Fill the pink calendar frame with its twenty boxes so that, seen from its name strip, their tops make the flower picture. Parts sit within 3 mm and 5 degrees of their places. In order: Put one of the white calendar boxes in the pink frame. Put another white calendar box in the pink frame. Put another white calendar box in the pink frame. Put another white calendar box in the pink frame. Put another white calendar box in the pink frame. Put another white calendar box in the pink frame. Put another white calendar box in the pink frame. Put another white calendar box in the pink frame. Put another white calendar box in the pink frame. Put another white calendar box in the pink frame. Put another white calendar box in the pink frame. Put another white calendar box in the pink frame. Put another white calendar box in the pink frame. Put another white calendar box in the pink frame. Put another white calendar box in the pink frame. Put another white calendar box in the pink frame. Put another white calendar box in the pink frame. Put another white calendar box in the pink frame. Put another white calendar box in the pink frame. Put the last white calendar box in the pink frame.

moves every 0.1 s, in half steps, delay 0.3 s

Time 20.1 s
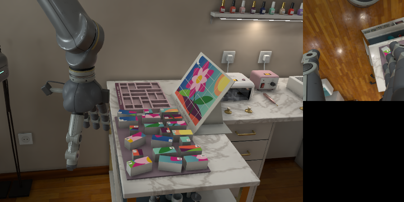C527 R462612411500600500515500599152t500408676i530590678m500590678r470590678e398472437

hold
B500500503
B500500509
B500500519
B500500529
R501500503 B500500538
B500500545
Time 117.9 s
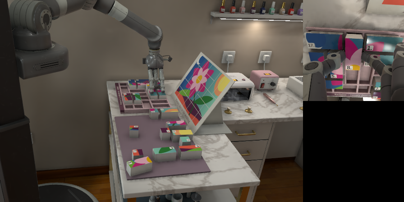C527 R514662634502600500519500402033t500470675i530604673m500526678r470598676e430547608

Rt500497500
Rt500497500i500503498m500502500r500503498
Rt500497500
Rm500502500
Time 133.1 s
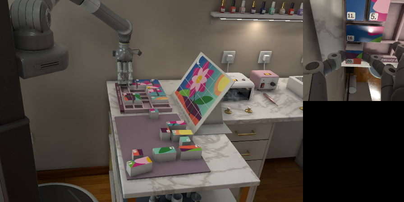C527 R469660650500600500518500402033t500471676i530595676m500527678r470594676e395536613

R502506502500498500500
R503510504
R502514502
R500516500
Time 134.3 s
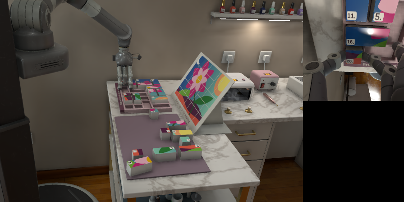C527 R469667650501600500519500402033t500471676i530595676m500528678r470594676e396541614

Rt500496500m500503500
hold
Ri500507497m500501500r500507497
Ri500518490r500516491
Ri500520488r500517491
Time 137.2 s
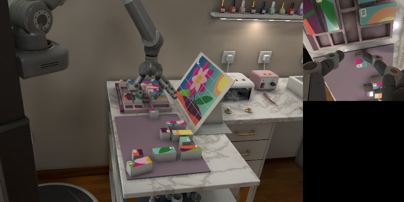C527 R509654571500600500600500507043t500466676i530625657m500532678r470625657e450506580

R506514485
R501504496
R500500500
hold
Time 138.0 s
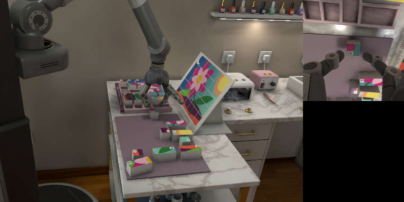C527 R513658562500600500598500522043t500466676i530625657m500532678r470625657e458507573

R502528500
R500518500
R500510500t500505500m500496500
Rm500495500
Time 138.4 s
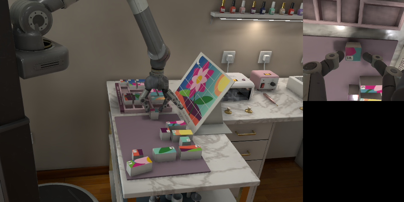C527 R513665562500600500598500522043t500466676i530625657m500532678r470625657e462513573

Rt500505500
R500500500t500502500m500498500
Rt500504498i500497503m500493498r500498502
Rt500508497i500493506m500488496r500494505
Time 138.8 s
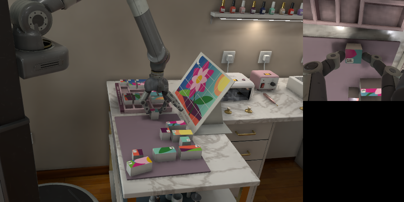C527 R513667563500600500598500522036t500470676i530625657m500529678r470625657e462513573

Rt500510497i500493506m500485495r500491508
Ri500492506m500486496r500492507
R500496500i500492506m500486496r500492506e493502509
R500482500i500492506r500492506e487490508
R498464500i500492505r500493505
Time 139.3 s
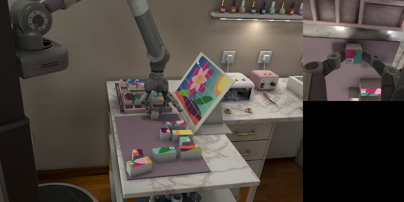C527 R513667563500600501598500522033t500471675i530619662m500527677r470619662e462513573

R498448500i500492505
R500440500i500492505
R499452508498508500500i500492505
R495468519498518500500i500492504
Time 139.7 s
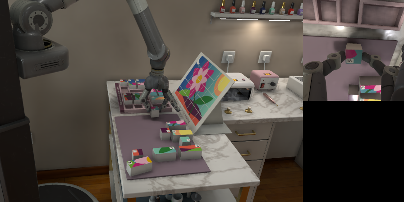C527 R513661562500600501598500522033t500471675i530609669m500527677r470608670e459509573

R489484536500536502500
R486492553500554502500
R482498567500570500500i500496502
R478502580500580500500
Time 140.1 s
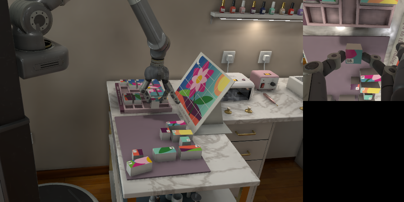C527 R513652565500600500599500511033t500471675i530599674m500527677r470606671e452505577

R476502584500584500500e434542573
R478502584500586500500e432546569
R478502584500586500500e434546559
R478502580500584500500e439544550
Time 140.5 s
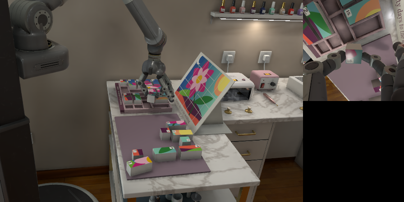C527 R508651581500600500590500457033t500471675i530595676m500527677r470606671e439511592

R481506572502574500500e447542540
R483510559502560500500
R488514540500542500500
R495518523500526500500
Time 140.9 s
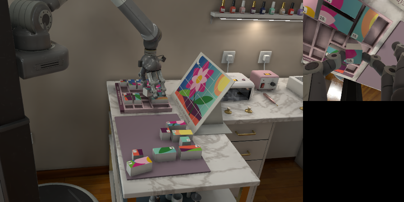C527 R503652599500600499546500411033t500471675i530595677m500527677r470606671e426522603

R498530510502512500500
R500538502
R500526498
hold
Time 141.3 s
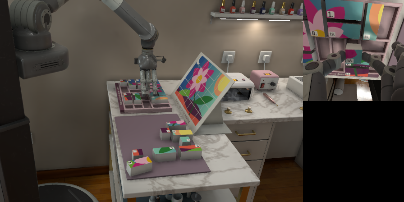C527 R501656607500600499518499402033t500471675i530595677m500527677r470606672e422528607

hold
hold
hold
R500506502500500498500
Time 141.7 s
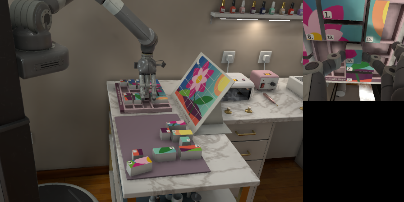C527 R501660607500600500518500402033t500471675i530595677m500527677r470606672e423530607

R498512502
R498516502
R498516500
R500518500
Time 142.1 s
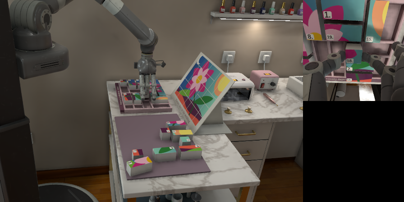C527 R501661607501600500518500402033t500471675i530595677m500527677r470606672e423531607

R500520500500500498500
R500516500
R500510500t500507498m500489497r500501499
Rt500502499m500496499r500501500
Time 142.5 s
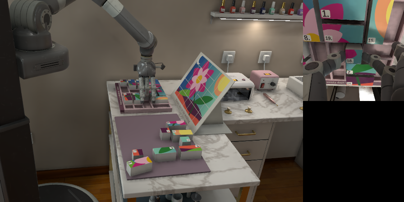C527 R501665607501600500518500402033t500471675i530595677m500527677r470606672e424534608

Rt500499500m500501500
R500500500t500498500m500502500r500502499
Rt500497500m500503500
Rr500499501
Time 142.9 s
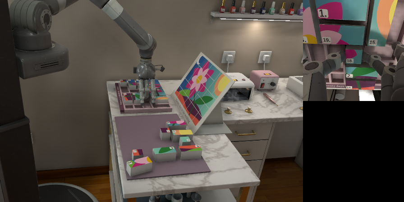C527 R501667607502600500518499402034t500471675i530595677m500528678r470605672e424535608

Rr500499500
Rt500498500i500509496r500505497
Ri500517491m500501500r500512492
Ri500518489r500512492
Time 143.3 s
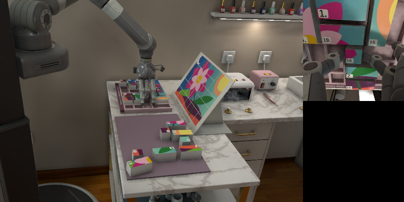C527 R501667607502600500518500402039t500468675i530595677m500531678r470606671e424535608

Ri500514490r500514489
Rt500499500i500513491
Ri500512491r500508493
R500496500i500509493
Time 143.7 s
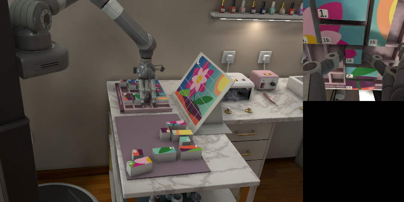C527 R501667607502600500518500402042t500467676i530610668m500531678r470615665e424535608

R500474500r500503497
R502450498
R504444487500494502500i500502498e495462491
R510452472500488502500
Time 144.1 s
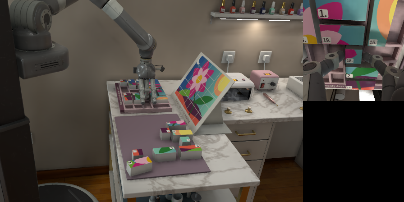C527 R501666607502600500518499402042t500466676i530624658m500532678r470623658e423533608

R522468448500478500500
R533484424500468500500i500503497
R542494401498458502500
R549498385498450500500
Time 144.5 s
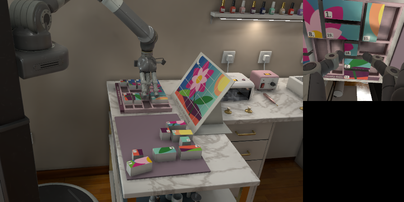C527 R503655603502600500525500403042t500466676i530622659m500532678r470624657e425524605

R553498381500450500500
R550498379500448500500e583480437
R550498379500448500500
R550500379498448500500
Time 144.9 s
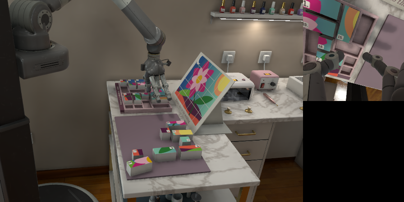C527 R512654581501600500556500417042t500466676i530622659m500532678r470624657e442517593

R550500379498448500500
R550500379498448500500
R550498379500448500500
R551498381500448500500e560504412
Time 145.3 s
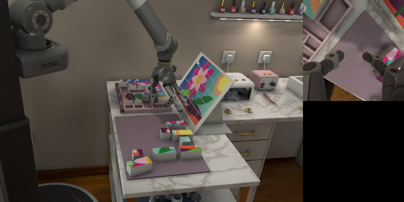C527 R524653554500600501584500446042t500466676i530622659m500532678r470624657e460514576

R550498379500450498500e554510413
R549500383498450498500
R543504396498456498500
R536510416500464498500
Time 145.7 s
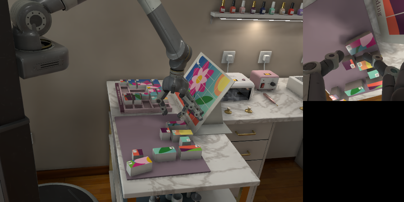C527 R535653527500600501599501484042t500466676i530622659m500532678r470624657e474515556

R526516442500476500500
R515520465500486500500
R506514487
R501504496498498498500
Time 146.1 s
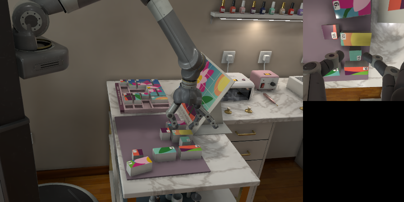C527 R544655506500600500599500515042t500466676i530622659m500532678r470624657e482519540

hold
hold
R498520500
R498540500500502500500
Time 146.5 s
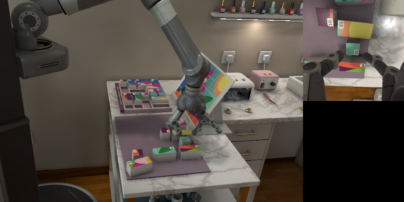C527 R545657503500600500598500520042t500466676i530622659m500532678r470624657e483521539

R498540500
R500528502
R500518502
R500510500t500504500i500503497m500497500
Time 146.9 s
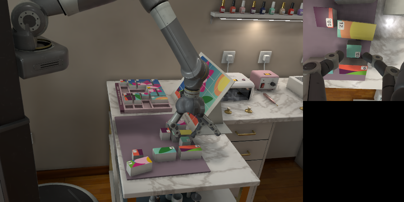C527 R545663503499600500598501519042t500466676i530622659m500532678r470624657e484525538

Rm500496500
Rt500504500
R500500500t500504500i500503497m500496500
Rt500502499i500502498m500496499r500499501
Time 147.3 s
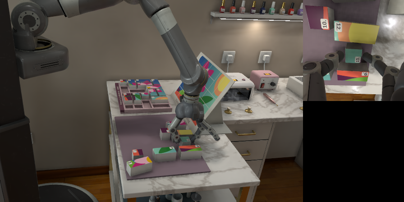C527 R545667503500600500598500519040t500467676i530622660m500531678r470624657e485527538

Rt500506498i500499500m500491497r500495505
Rt500509498i500495504m500486496r500493506
Ri500493505r500493506
Rt500509498i500494504r500492506
Ri500496503m500487496r500492506
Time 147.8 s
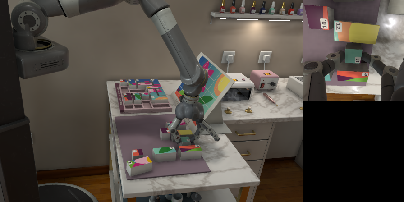C527 R545667503500600500598500519034t500470675i530618663m500527677r470623659e485527538

R500496500r500492506
R500482500i500502499r500492505
R500464500i500501499r500492505
R500446500
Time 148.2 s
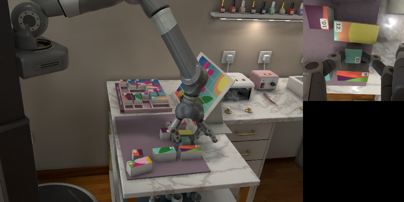C527 R545667503500600500598500519033t500471675i530607671m500527677r470613666e485527538

R498440502500498500500r500493504
R493452509500492500500i500497502e483466511
R489468518500480500500i500495503r500495502e485472510
R477482534500462502500e483468509
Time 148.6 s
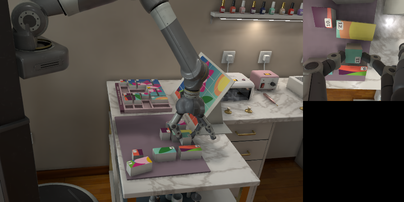C527 R545658503500600500598500519033t500471675i530608670m500527677r470605672e482519539

R469490549500444500500i500498501r500497501e479464509
R458496567500426500500i500498501r500496502
R449500577498414502500
R448500581498410502500
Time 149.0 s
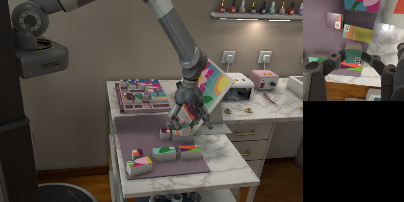C527 R541651509500600500591500541033t500471675i530604673m500527677r470599675e478511541

R448502581500408500500i500498501
R448500581500408500500
R447500579500410502500
R448500581500410502500
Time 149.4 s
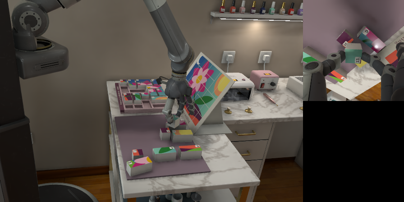C527 R530651525500600500547500588033t500471675i530603673m500527677r470595676e472502542

R447502579500410500500i500498501e480480515
R447502579500410500500
R446500581500410502500
R447500579500412502500
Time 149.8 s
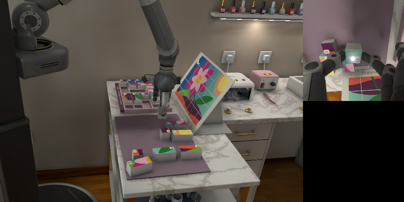C527 R519651543500600500477500597033t500471675i530601674m500527677r470595676e467497544

R447502577500410500500
R449500579502410500500
R449500579502412502500e484496525
R456504569500422500500e486500528
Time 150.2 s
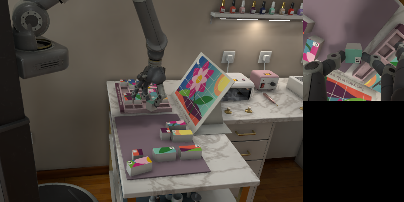C527 R507652561500600499420500560033t500471675i530600675m500527677r470595676e463494548

R462508556500436500500e493504521
R473514538500456500500e500510516
R485520520500476500500e506514513
R493530509502490502500e514522512
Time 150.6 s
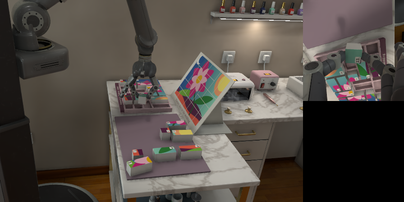C527 R496652577500600500400500500033t500471675i530600675m500527677r470595676e461494553

R498536502e518528511
R500524500500500500500e511518506
R500508500e504506501
hold
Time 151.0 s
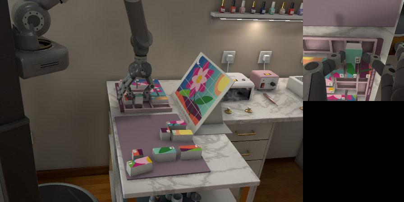C527 R493658581499600500402499482033t500471675i530600675m500527677r470595676e463499556

hold
R500506502500498498500
R501510504
R501514504
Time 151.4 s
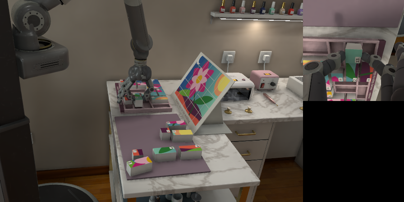C527 R493660581500600500402500482033t500471675i530600675m500527677r470595676e464500557

R502516500
R500518498
R500520498
R501522496
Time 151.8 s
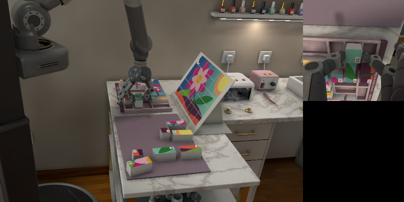C527 R494663582500600500402500481033t500471675i530600675m500527677r470595676e465502558

R500512500t500507498i500499500m500490497
R500504500t500502499m500497499
Rt500499500i500501500m500501500
Rt500498500i500501500m500502500
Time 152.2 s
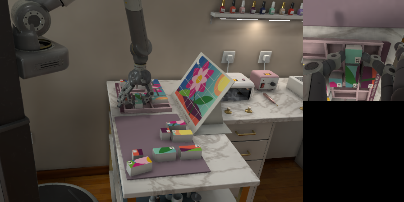C527 R494666582500600500402500481032t500471675i530600675m500527677r470595676e466505560

Rt500497500m500502500
hold
Rm500501500
Ri500508495m500501500r500510495
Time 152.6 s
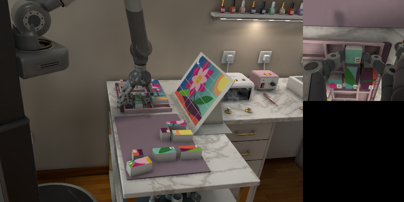C527 R494667582500600500402500482038t500468675i530600675m500529677r470595676e466505560

Rt500499500i500513492m500502500r500517491
Rt500499500i500514491r500517490
Ri500514490r500516489
R500496500i500512491m500501501r500512491
R500474500i500510492r500511491
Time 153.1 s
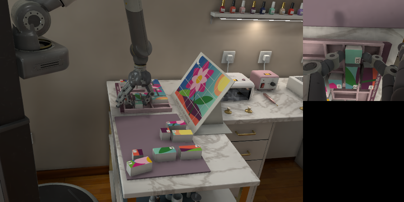C527 R494667582500600500402500482041t500467675i530611668m500531677r470609669e466505560

R502450498498502500500t500499500i500506494r500507494
R506444489498506500500i500503497r500505496
R515452478500514502500i500502498
R532468459500530502500i500505496
